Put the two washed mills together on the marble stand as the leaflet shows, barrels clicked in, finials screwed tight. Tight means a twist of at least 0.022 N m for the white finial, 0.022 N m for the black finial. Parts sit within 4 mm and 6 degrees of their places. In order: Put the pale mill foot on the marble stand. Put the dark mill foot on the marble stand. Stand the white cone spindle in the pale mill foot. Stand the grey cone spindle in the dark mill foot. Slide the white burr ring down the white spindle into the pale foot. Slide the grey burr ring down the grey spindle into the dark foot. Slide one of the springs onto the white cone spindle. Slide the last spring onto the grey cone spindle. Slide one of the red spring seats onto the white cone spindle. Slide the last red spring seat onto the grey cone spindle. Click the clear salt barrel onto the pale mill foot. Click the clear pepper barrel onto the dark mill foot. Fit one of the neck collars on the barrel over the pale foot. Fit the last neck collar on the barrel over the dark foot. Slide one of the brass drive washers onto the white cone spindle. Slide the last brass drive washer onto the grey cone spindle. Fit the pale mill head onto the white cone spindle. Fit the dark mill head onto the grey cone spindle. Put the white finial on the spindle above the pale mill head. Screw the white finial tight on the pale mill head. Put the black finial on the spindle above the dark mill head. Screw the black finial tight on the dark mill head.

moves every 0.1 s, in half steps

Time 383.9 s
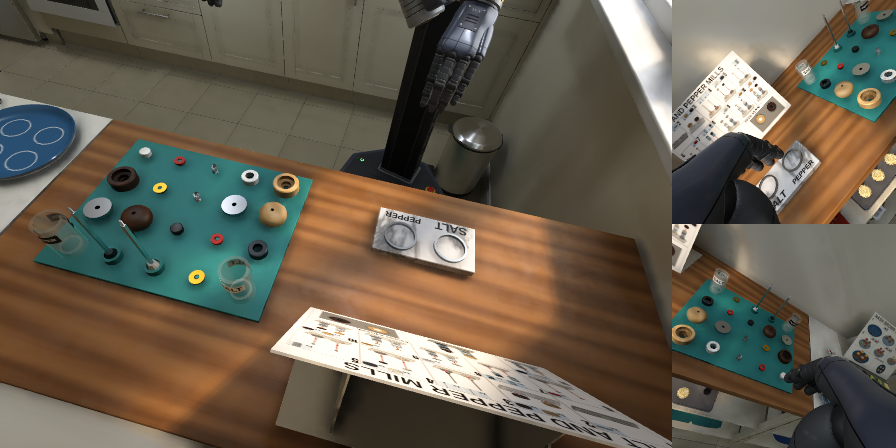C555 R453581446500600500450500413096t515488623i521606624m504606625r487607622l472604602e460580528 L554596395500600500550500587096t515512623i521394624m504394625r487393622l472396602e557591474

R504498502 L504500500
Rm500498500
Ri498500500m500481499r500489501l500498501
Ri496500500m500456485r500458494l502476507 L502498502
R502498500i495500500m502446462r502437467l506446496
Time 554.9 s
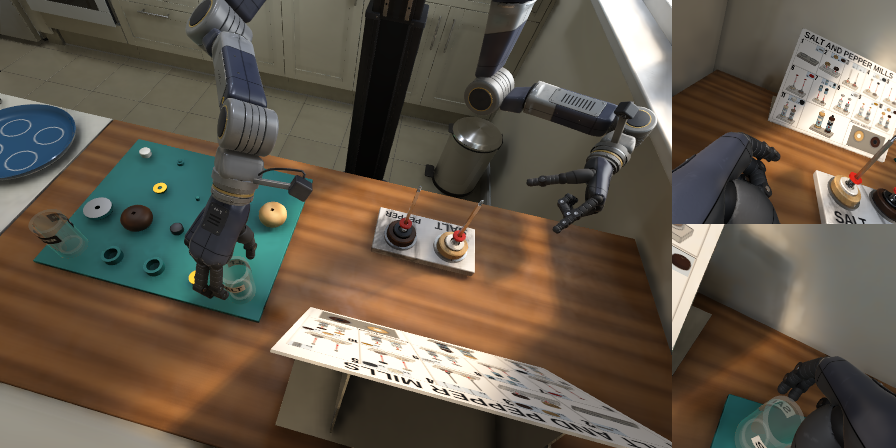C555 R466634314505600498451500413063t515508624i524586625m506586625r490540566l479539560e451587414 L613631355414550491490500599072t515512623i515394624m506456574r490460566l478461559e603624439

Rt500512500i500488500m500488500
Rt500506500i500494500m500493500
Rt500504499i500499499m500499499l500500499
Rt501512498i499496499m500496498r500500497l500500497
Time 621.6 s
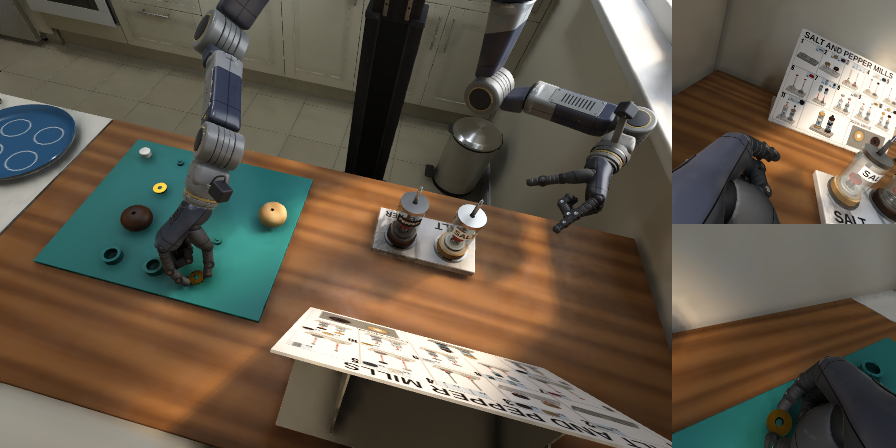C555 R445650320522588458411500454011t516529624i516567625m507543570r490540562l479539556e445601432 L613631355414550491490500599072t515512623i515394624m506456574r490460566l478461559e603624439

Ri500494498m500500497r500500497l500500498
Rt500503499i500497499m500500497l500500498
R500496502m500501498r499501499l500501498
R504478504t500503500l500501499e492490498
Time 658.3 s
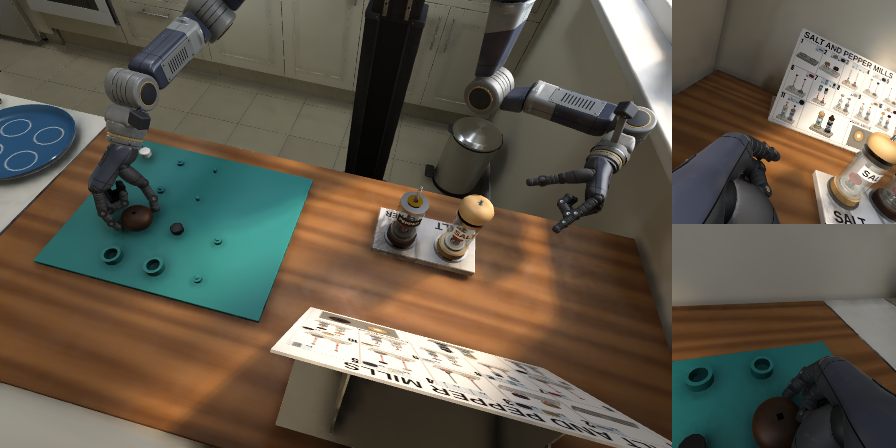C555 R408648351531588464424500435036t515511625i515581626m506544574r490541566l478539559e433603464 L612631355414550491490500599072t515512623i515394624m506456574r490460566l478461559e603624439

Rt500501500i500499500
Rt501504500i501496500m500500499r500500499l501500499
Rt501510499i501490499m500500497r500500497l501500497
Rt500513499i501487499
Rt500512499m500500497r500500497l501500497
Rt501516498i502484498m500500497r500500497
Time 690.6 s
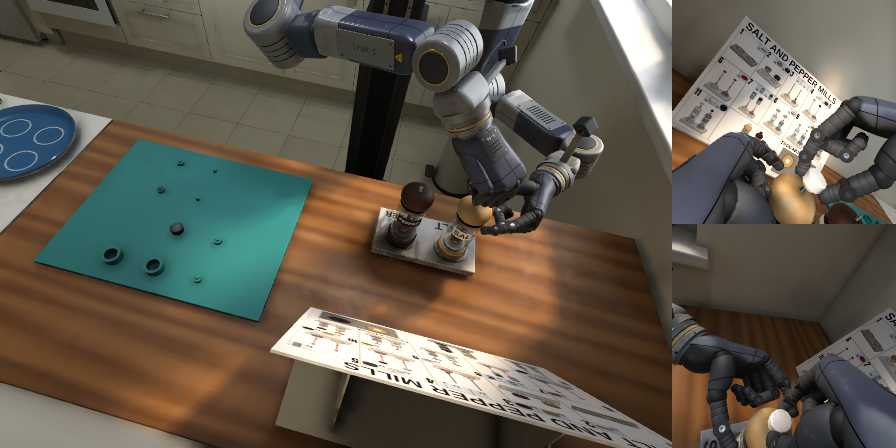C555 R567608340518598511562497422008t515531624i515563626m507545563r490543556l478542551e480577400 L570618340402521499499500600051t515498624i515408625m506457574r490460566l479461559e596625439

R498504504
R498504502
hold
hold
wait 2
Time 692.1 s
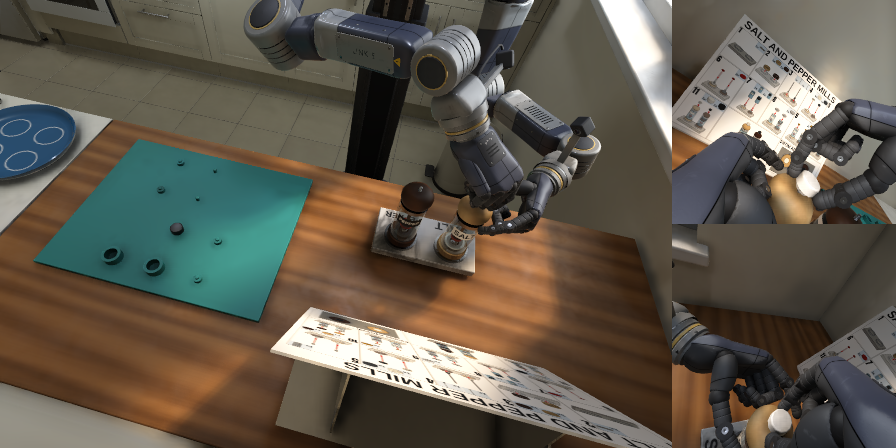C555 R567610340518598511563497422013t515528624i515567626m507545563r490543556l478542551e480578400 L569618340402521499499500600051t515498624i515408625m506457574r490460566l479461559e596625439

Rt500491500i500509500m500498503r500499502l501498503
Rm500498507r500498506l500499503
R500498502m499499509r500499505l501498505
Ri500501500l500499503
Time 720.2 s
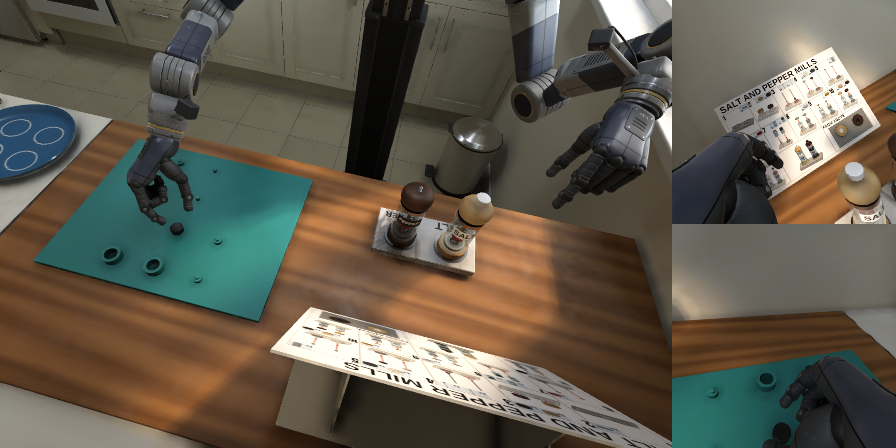C555 R431639347531588464424500435021t515521624i515572625m506544574r490540566l478539560e432602461 L592598338468594488538524589055t515501625i515406626m506457574r490460566l479461560e623612419

R484526504 L504480502490506478500
L502486502492504484500
L502492502496502492500
hold
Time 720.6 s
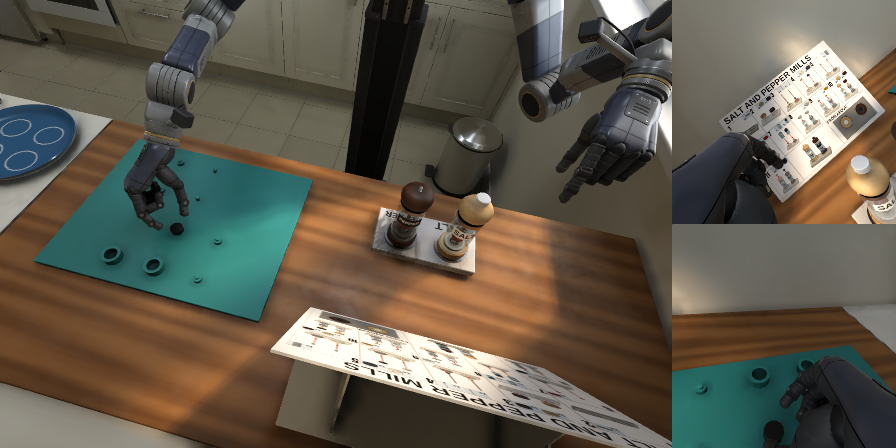C555 R428642347530588464424500435021t515521624i515572625m506544574r490540566l478539560e433602462 L593595338480597484544524587055t515501625i515406626m506457574r490460566l479461560e625610417

L500498502500500500500
hold
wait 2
R502498500 L502500502
R504498500 L504500502
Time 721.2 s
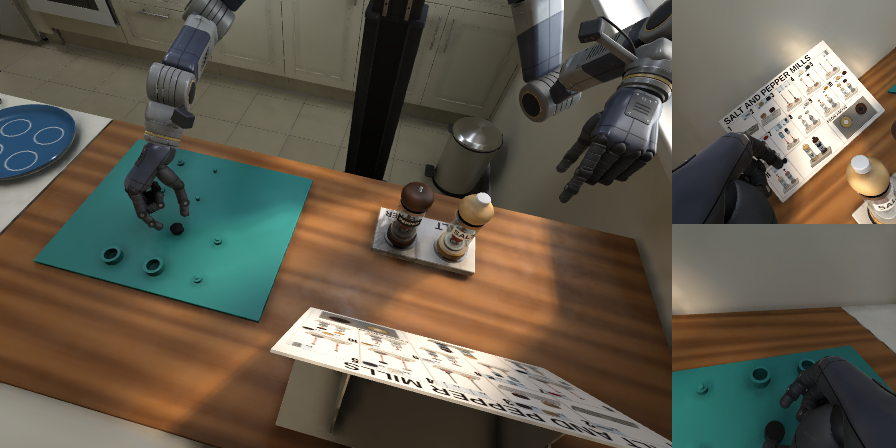C555 R429642347530588464424500435021t515521624i515572625m506544574r490540566l478539560e433603462 L593595338480597484544524587055t515501625i515406626m506457574r490460566l479461560e625610416

hold
hold
hold
R500514502
R500530500
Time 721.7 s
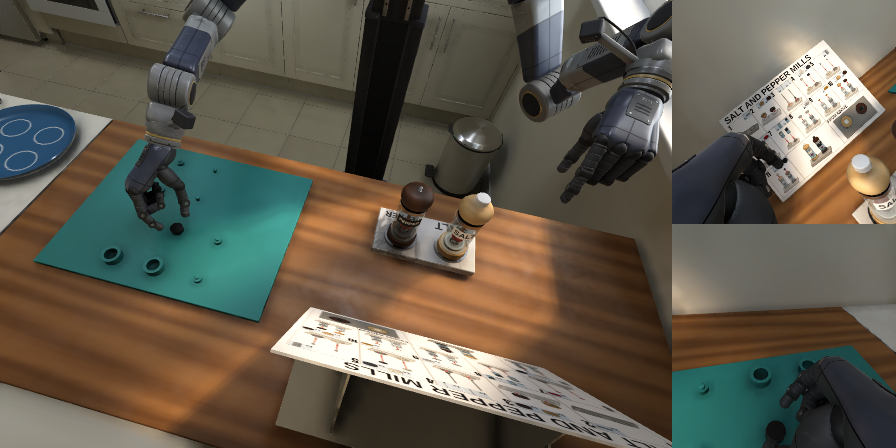C555 R429643347530588464424500436021t515521624i515572625m506544574r490540566l478539560e433603462 L594595338480597484544524587055t515501625i515406626m506457574r490460566l479461560e625610417

R500534500
R500528500
R502516502
hold
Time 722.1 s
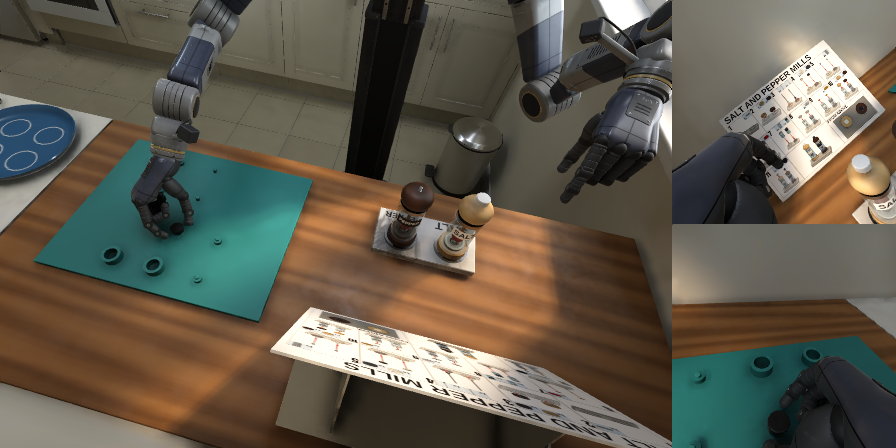C555 R429650346530588464424500435021t515521624i515572625m506544574r490540566l478539560e435605461 L594595338480597484544524587055t515501625i515406626m506457574r490460566l479461560e625610417

R500498502
Rt500504500i500497500
Rt500511500i500490500
Rt500511500i501490500
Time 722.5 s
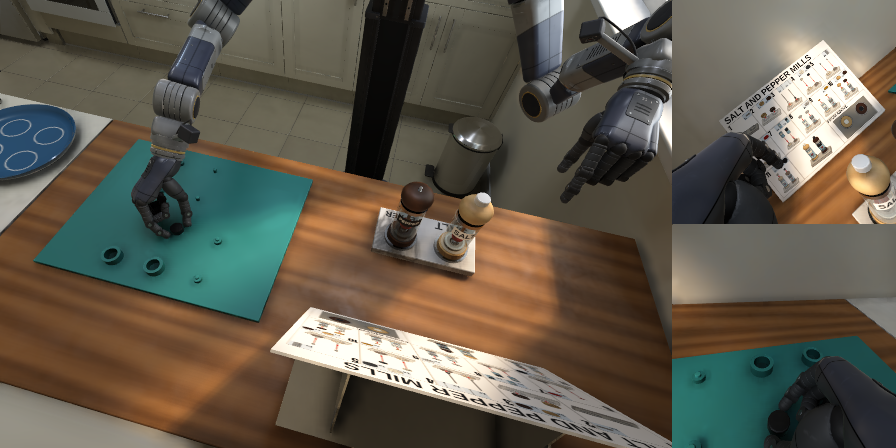C555 R429649346530588464424500435012t515528624i515566625m506544574r490540566l478539560e435605461 L594595338480597484544524587055t515501625i515406626m506457574r490460566l479461560e625610417

Rt500501500i500499500
Rt500503499i500496499m500500498r500500498l501500498
Rt501507498i501493498m500500497r500500497
Rm500500497r500500497l501500497
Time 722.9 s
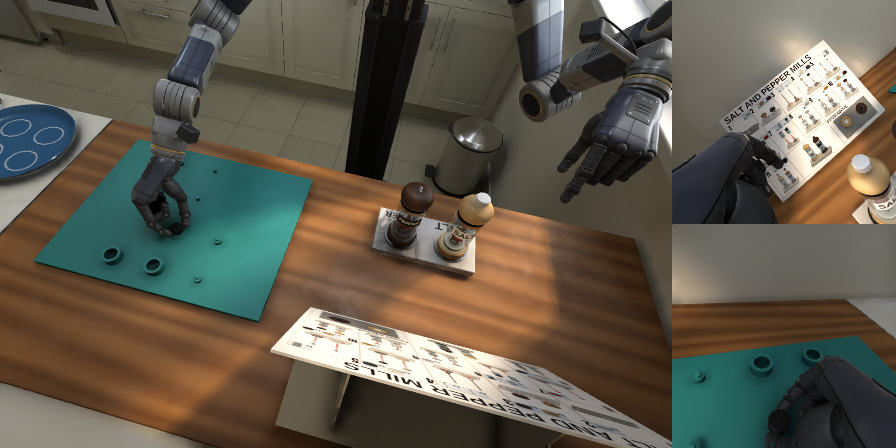C555 R429649346530588464424500435009t515530624i515565625m506544572r490540564l479539558e435605461 L594595338480597484544524587055t515501625i515406626m506457574r490460566l479461560e625610417

Rt501508498i501493498m500500497r500500497
Rt500507498m500500497r500500497l501500497
Rm500500497r500500497
Rm500500497r500500497l500500498
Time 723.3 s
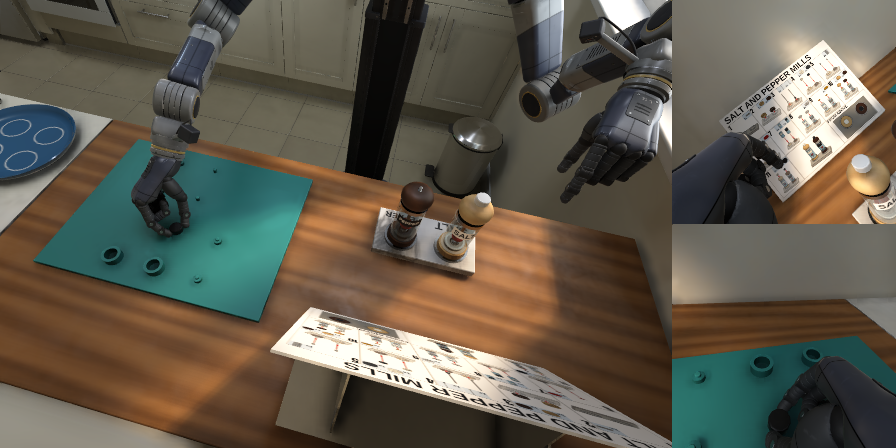C555 R429649346530588464424500435009t515530624i515564625m506544569r490540561l479539555e435605461 L594595338480597484544524587055t515501625i515406626m506457574r490460566l479461560e625610417

R500494502m500500497r500500497l500500498
R504478502
R512456504m500500497r500501498l500501498e488488498
R534438504e488488498
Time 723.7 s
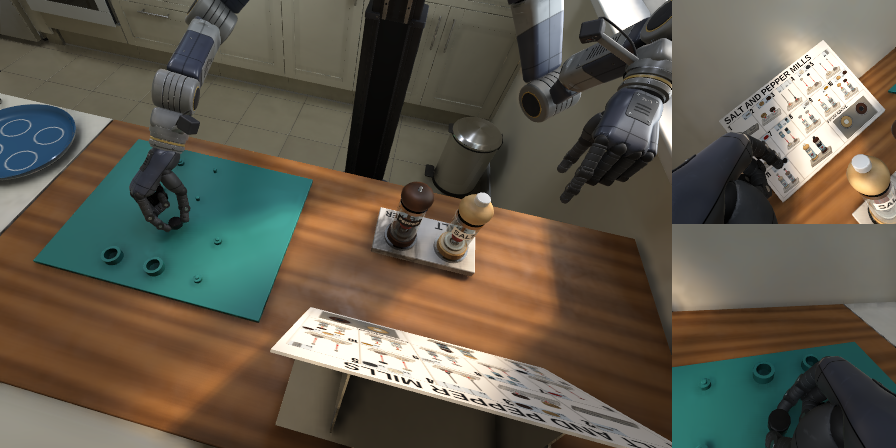C555 R430645346530588464424500435009t515530624i515564625m506544566r490540558l479540553e434604462 L594595338480597484544524587055t515501625i515406626m506457574r490460566l479461560e625610417

R558432506e496494494
R580438507m500501498r499501499l500501499e504502488
R594448509e510506480
R600454509e512506474
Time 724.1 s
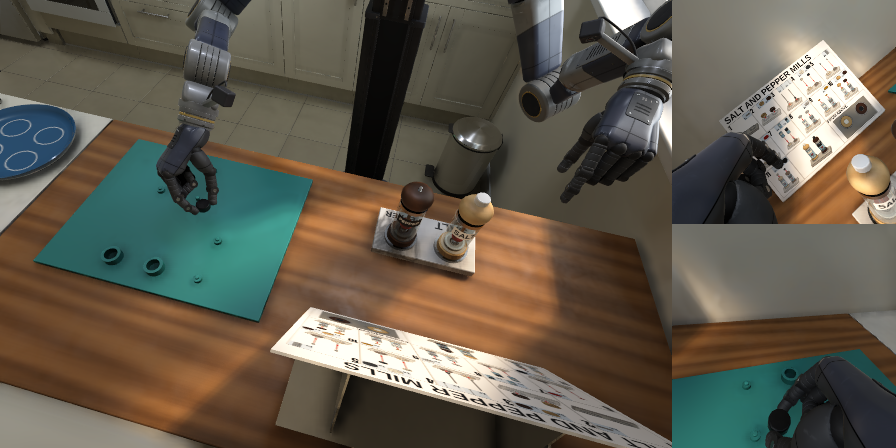C555 R449630348530588464423499436010t515530624i515564625m506545563r490541557l478541551e435604459 L594595338480597484544524587055t515501625i515406626m506457574r490460566l479461560e625610417

R602458509r500502499l500501499e512504466
R602460509e514502458
R602460509e514500450
R602458509e516494442
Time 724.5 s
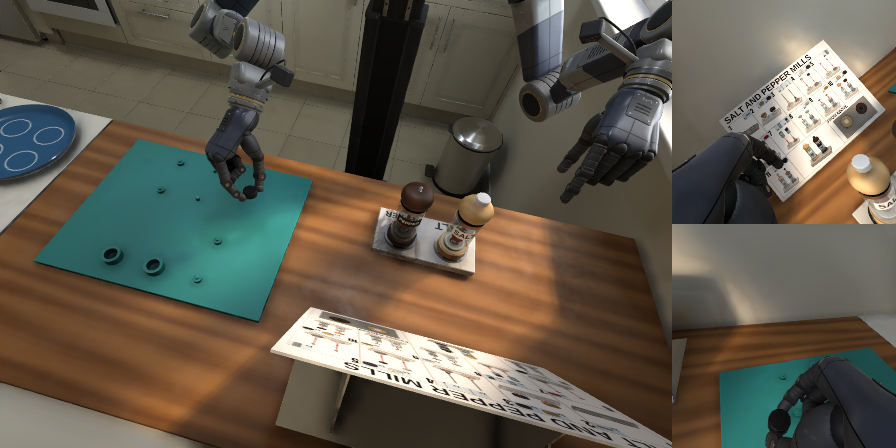C555 R471622349530588464423500436010t515530624i515564625m506545563r490543556l478542551e438605451 L594595338480597484544524587055t515501625i515406626m506457574r490460566l479461560e625610417

R600460509e518490434
R600460507e525486430
R602460509e533484424
R602458509e539480420
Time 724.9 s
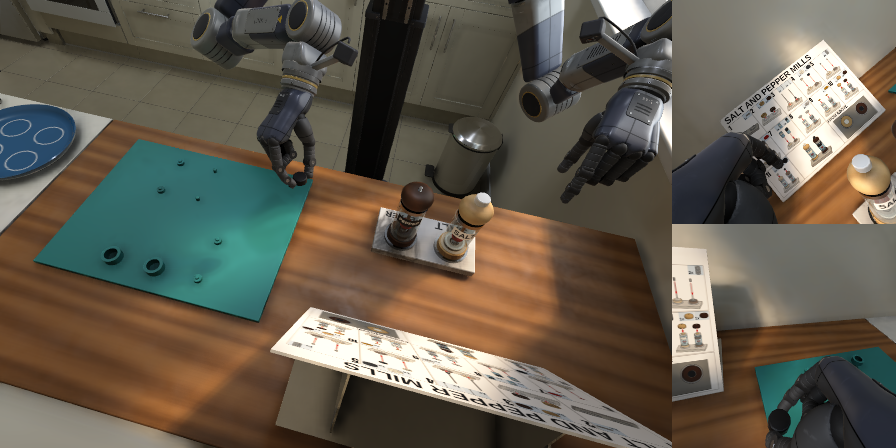C555 R493613351530588464423500436010t515530624i515564625m506545563r490543556l478542551e444602436 L594595338480597484544524587055t515501625i515406626m506457574r490460566l479461560e625610417

R602460509e547476418
R602462505e555472420
R602468503e565472426
R600476499e568474435
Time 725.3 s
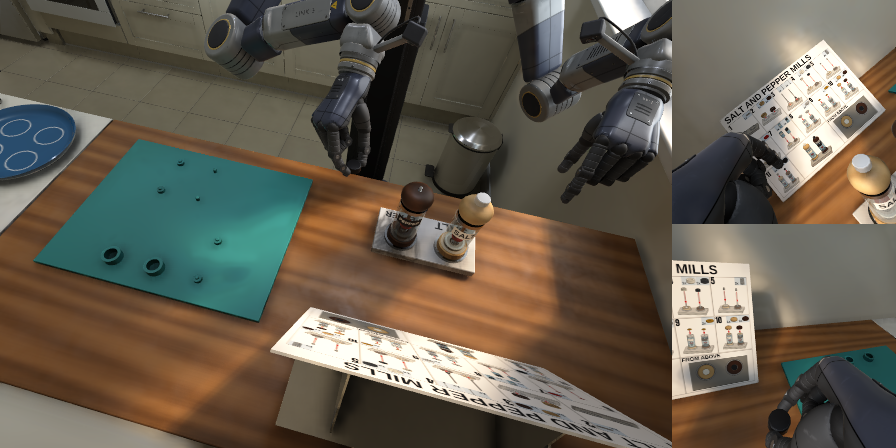C555 R516605352530588464424500436010t515530624i515564625m506545563r490543556l478542551e456596419 L594595338480597484544524587055t515501625i515406626m506457574r490460566l479461560e625610417

R592484495e568476445
R572492493e556482462
R550498492e540488476
R526500496e520494490
